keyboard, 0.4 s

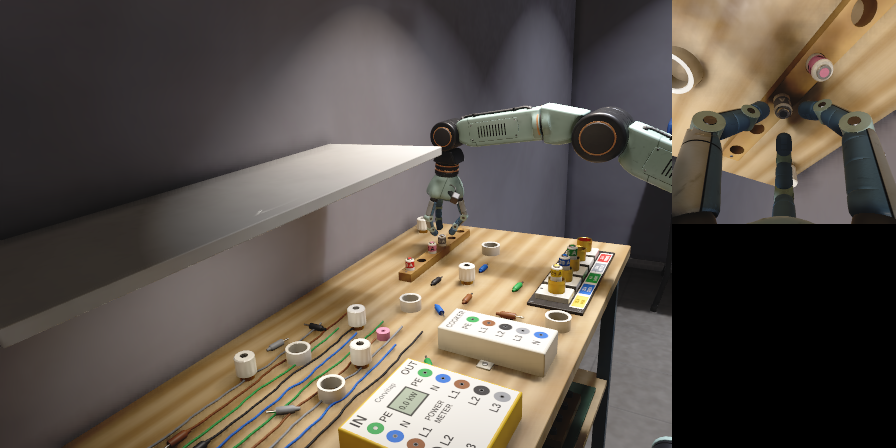R 244 446 1291, -8 99 7, -89 -11 44, 35, tips 0 -25 147, 22 12 147, -22 13 147. Base. Camera 514, -3 30 95, 100 9 0

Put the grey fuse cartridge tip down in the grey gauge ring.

> f18
